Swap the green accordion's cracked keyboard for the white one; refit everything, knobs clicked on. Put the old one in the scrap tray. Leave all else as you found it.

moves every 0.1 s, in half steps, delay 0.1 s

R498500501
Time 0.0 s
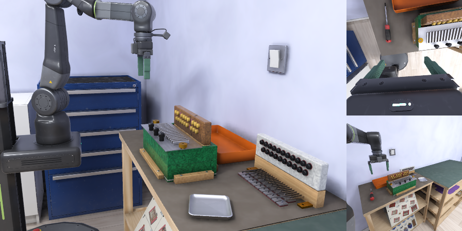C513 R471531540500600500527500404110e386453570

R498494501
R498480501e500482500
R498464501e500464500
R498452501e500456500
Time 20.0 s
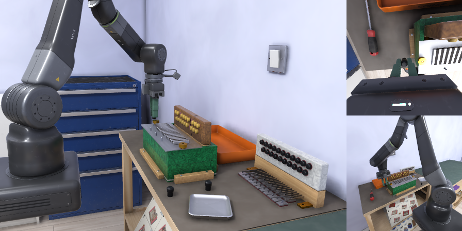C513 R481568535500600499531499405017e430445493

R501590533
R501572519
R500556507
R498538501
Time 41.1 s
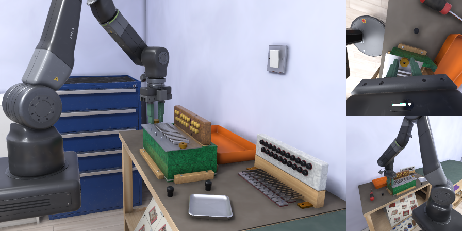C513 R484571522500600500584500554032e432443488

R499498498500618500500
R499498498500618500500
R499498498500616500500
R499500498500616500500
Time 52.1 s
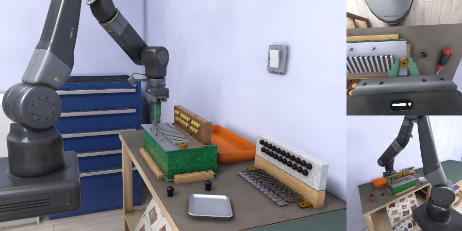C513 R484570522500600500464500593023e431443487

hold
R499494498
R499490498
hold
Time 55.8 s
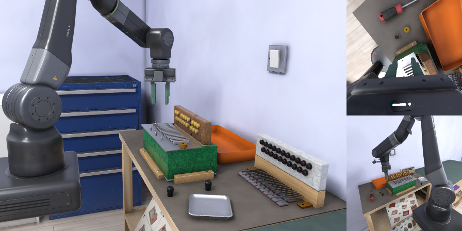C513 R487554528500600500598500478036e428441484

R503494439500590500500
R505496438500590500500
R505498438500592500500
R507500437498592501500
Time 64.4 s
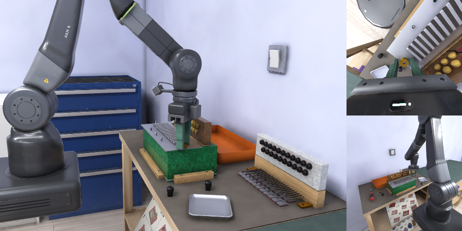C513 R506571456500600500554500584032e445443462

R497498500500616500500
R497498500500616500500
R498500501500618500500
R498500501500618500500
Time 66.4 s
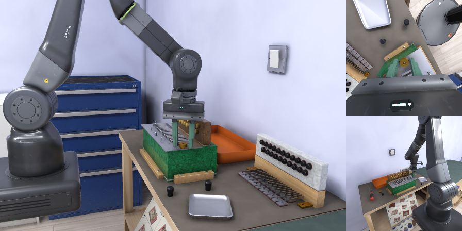C513 R506571456500600500404500530032e445443462

R497498500499608498468
R499498498499568498500
R497498500500524500500
R498500501
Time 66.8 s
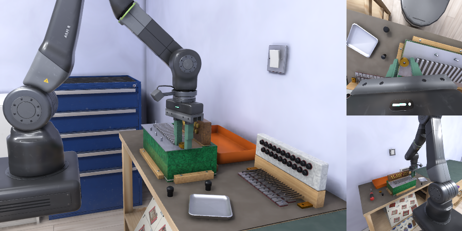C513 R506571456500600500440500580032e445443462

hold
hold
R500500500500492500500
R500500500500450500500
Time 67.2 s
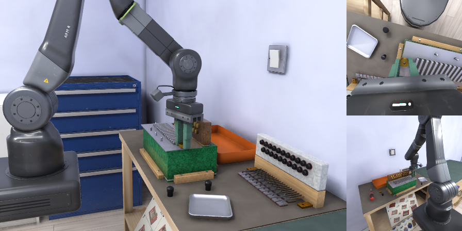C513 R505571456499600500440500580023e445443462

R500500500502406499500
R500500500502386499500
R500500500500384500500
R498500501499384498500
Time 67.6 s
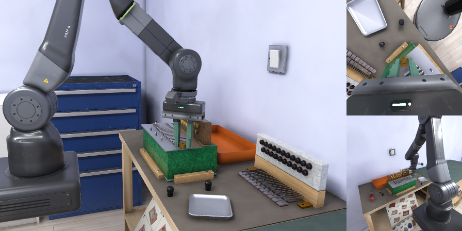C513 R506571456500600500403500523023e445443462

R498500501500384500500
R498500501500382500500
R498500501500382500500
R498500501500384500500
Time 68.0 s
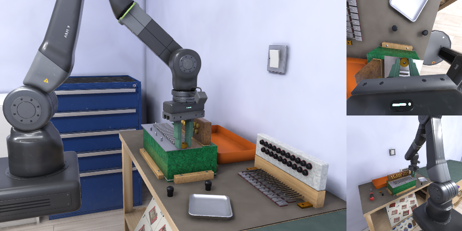C513 R506571456500600500421500439022e445443462

R498500501500384500500
R498500501500384500500
R498500501500384500500
R498500501500382500500
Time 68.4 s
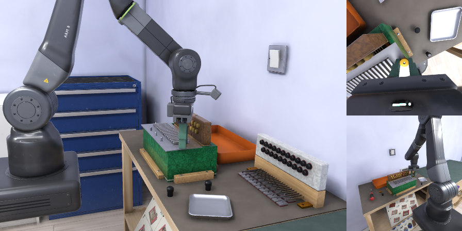C513 R506571456500600500497500400022e445443462

R497500500500382500500
R497500500500384500500
R497500500500384500500
R497500500500382500500
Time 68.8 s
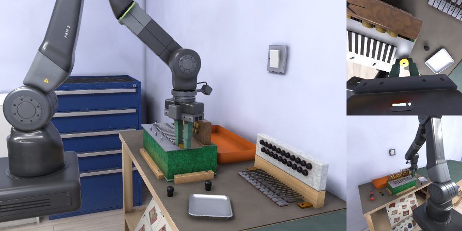C513 R506571456500600500576500435022e444443462

R499500498500382500500
R499500498500384500500
R500500500500384500500
R500500500500384500500
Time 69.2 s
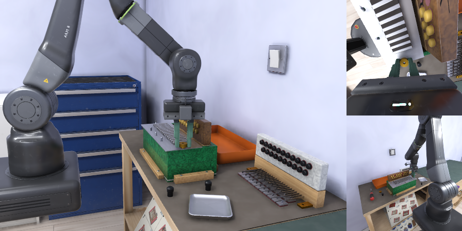C513 R506571456500600500598500518022e445443462

R500500500500382500500
R500500500499382498500
R500500500499392498510
R500500500500432500500
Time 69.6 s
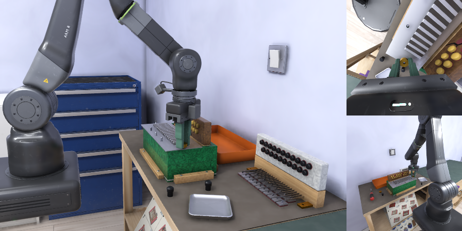C513 R506571456500600500548500588022e445443462

R500500500500476500500
hold
hold
hold
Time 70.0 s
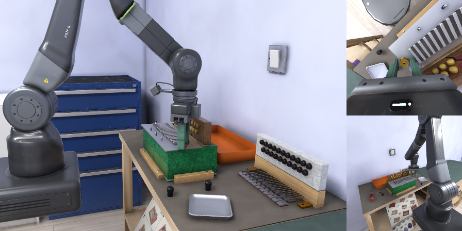C513 R506571456500600500530500595032e445443462

R497498500
hold
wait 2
R497500500500550500500
R497500500500598500500
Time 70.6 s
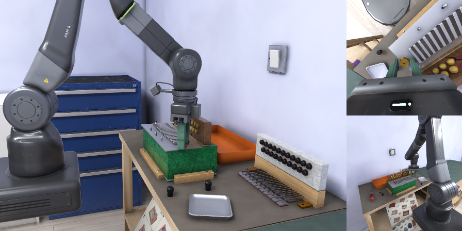C513 R506571456500600500535500594032e445443462

R498498501500614500500
R498498501500616500500
R498498501500618500500
R497500500500618500500
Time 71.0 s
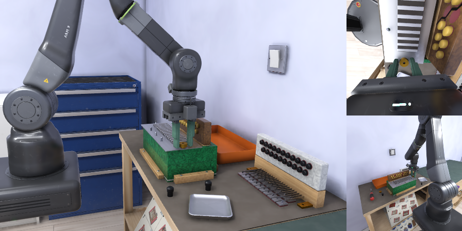C513 R506571456500600500594500534032e445443462

R499500498500616500500
R500500500500616500500
R498498501498618501500
R497498500498618501500
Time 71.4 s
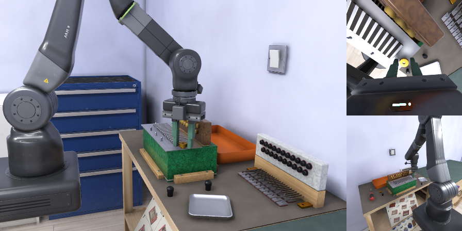C513 R506571456500600500585500448032e445443462

R497498500500616500500
R498500501500616500500
R498500501500616500500
R500500500500616500500
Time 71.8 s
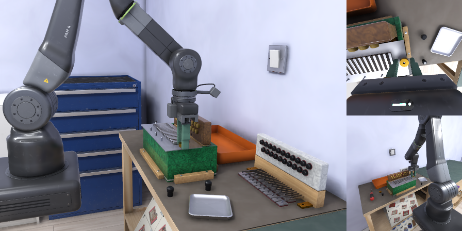C513 R506571456500600500513500401032e445443462

R499498498500616500500
R497498500500618500500
R497498500499618498500
R498500501499616498500
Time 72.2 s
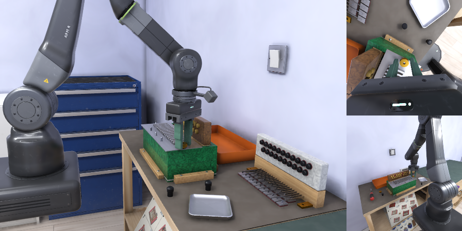C513 R506571456500600500431500428032e445443462

R498500501500616500500
R498498501500616500500
R497498500500616500500
R497498500500618500500
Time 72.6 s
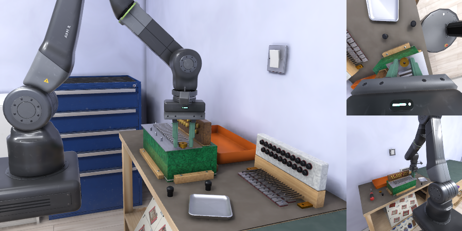C513 R506571456500600500400500507032e445443462

R499500498500618500500
R500500500499608498468
R498498501499566498500
R498498501500524500500
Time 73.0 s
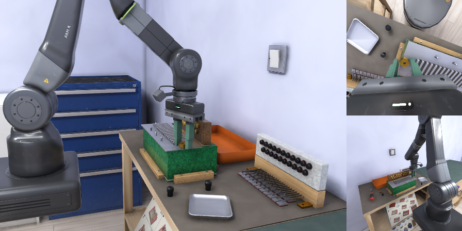C513 R506571456500600500437500578032e445443462

hold
hold
hold
R497500500500490500500
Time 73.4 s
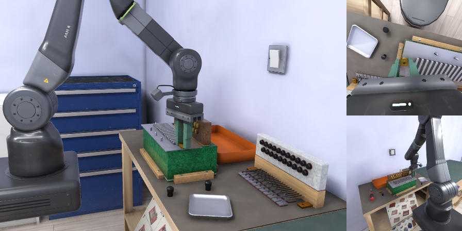C513 R506571456500600500441500581023e445443462

R497500500500450500500
R497500500500406500500
R497500500502388499500
R499500498502384499500
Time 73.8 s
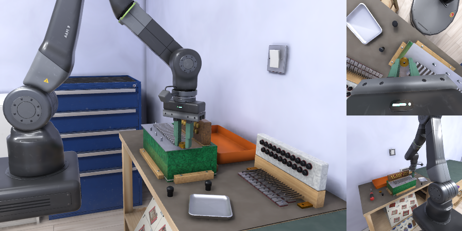C513 R506571456500600500410500544023e445443462

R499500498500384500500
R499500498500384500500
R499500498500382500500
R499500498500382500500
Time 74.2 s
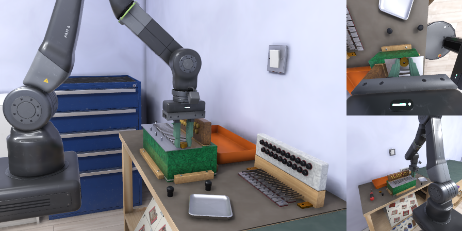C513 R506571456500600500409500458023e445443462

R500500500500384500500
R500500500500384500500
R500500500500382500500
R500500500502382499500
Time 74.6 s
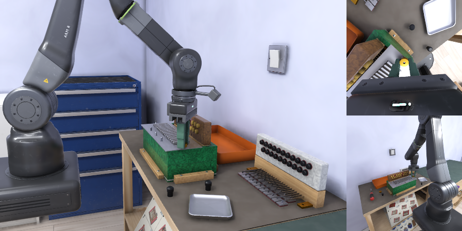C513 R505571456500600500464500407023e445443462

R500500500502384499500
R500500500500384500500
R500500500500382500500
R500500500500382500500
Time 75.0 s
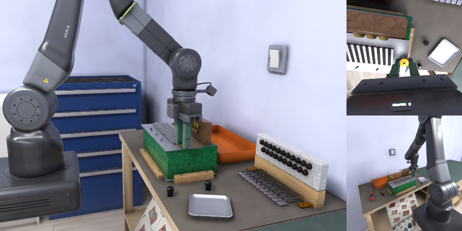C513 R505571456500600500560500420023e445443462

R500500500500384500500
R500500500500384500500
R498500501500384500500
R498500501500382500500
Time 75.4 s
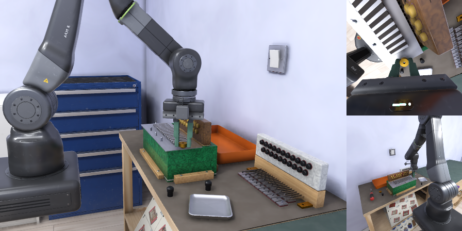C513 R506571456500600500600500496023e444443462

R498500501500382500500
R498500501500384500500
R498500501500384500500
R498500501500392500510
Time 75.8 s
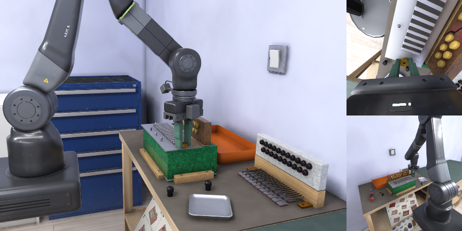C513 R506571456500600500566500575023e444443462

R498500501500432500509
R498500501500476500500
hold
hold
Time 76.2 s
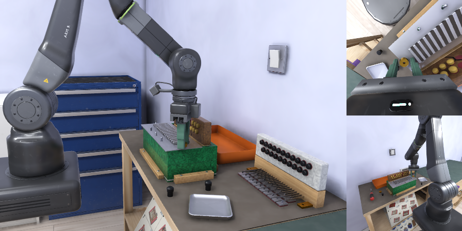C513 R506571456500600500530500595033e444443462

hold
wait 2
R499498498500550500500
R499498498500598500500
R497500500500614500500
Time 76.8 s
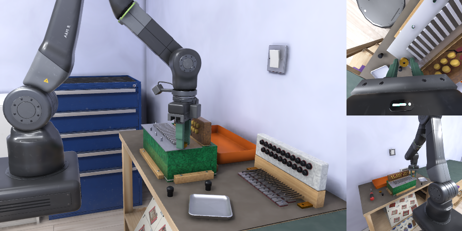C513 R506571456500600500554500584032e444443462

R497500500500616500500
R498498501500618500500
R498498501500618500500
R498500501500616500500
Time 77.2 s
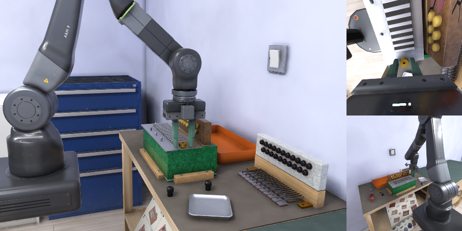C513 R506571456500600500597500523032e444443462

R497500500500616500500
R497498500500616500500
R499498498500618500500
R500500500500618500500
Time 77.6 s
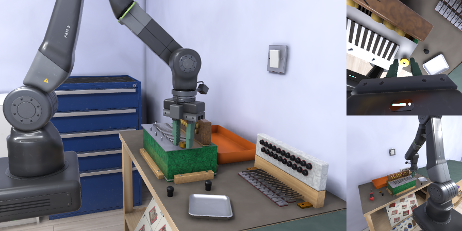C513 R506571456500600500579500439032e444443462

R498500501500616500500
R498498501500616500500
R497498500500616500500
R497500500500616500500
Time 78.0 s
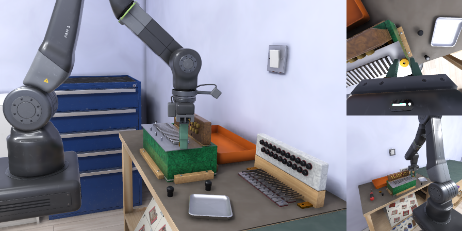C513 R506571456500600500502500400032e445443462

R497500500500618500500
R498498501500618500500
R500498500500616500500
R500498500500616500500
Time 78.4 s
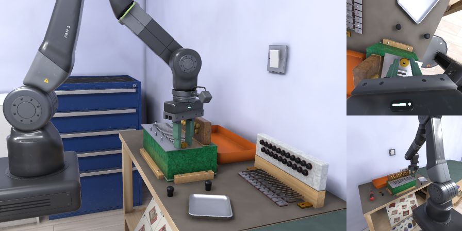C513 R506571456500600500417500445032e445443462

R497500500500616500500
R497500500499616498500
R497498500499618498500
R498498501500618500500
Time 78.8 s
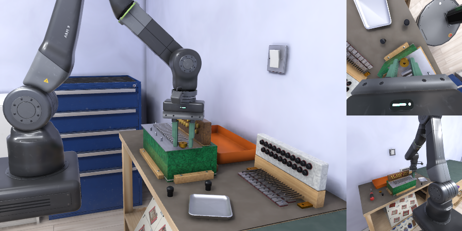C513 R506571456500600500404500529032e445443462

R498500501500608500468
R500500500500566500500
R497498500500524500500
R497498500
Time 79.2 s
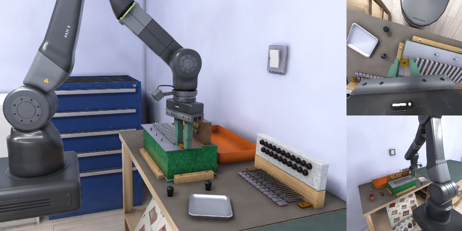C513 R506571456500600500440500580024e445443462

R497498500500490500500
R497498500500450500500
R497498500500406500500
R497498500500386500500
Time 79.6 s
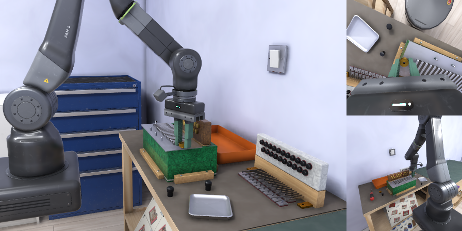C513 R506571456500600500429500570024e445443462

R497498500500384500500
R499498498500384500500
R499498498500384500500
R499498498500382500500
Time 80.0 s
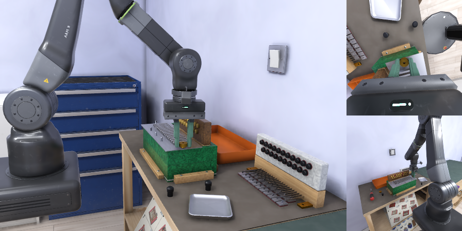C513 R506571456500600500402500479024e444443462

R499498498500382500500
R499498498500384500500
R500498500500384500500
R500498500500384500500
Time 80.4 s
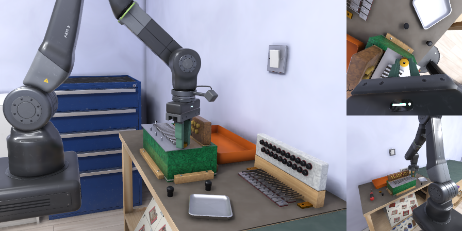C513 R505571456500600500454500411024e444443462

R500498500500382500500
R500498500500382500500
R500498500500384500500
R500498500500384500500
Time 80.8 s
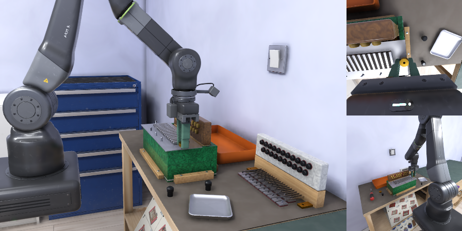C513 R505571456500600500541500409024e444443462

R500498500500384500500
R500498500500382500500
R498498501500382500500
R498498501500384500500
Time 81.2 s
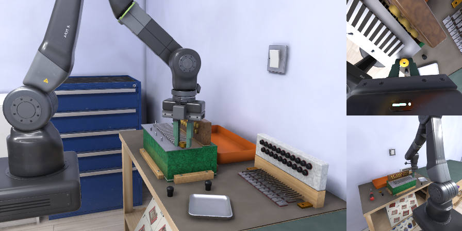C513 R506571455500600500593500464024e444443462

R498498501500384500500
R498498501500384500500
R498498501500382500500
R498498501500382500500
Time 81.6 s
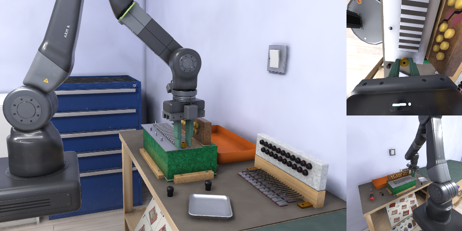C513 R506571455500600500587500549024e444443462

R498498501500392500510
R498498501500434500508
R498498501500476500500
hold
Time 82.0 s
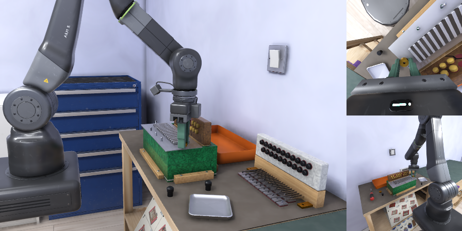C513 R506571456500600500531500595027e444443462

hold
hold
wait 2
R497500500500550500500
R497500500500600500500
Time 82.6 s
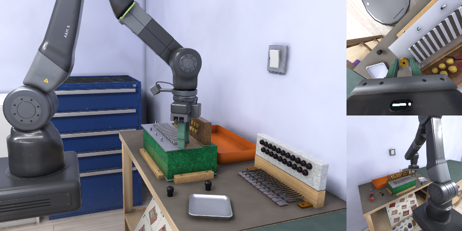C513 R506570456500600500530500595032e444443462

R497498500500616500500
R497498500500616500500
R499500498500616500500
R500500500500616500500
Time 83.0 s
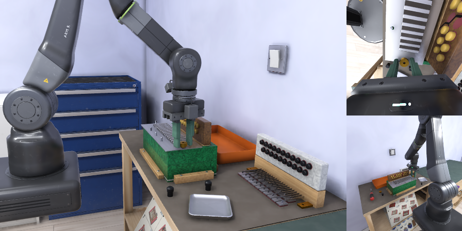C513 R505570456500600500590500544032e444443462

R498498501498616501500
R498498501498616501500
R498498501500618500500
R497500500500618500500
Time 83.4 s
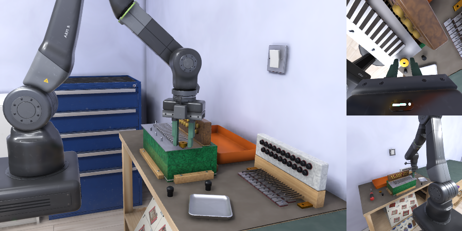C513 R506570456500600500591500458032e444443462

R497500500500616500500
R500500500500616500500
R500498500500616500500
R497498500500616500500
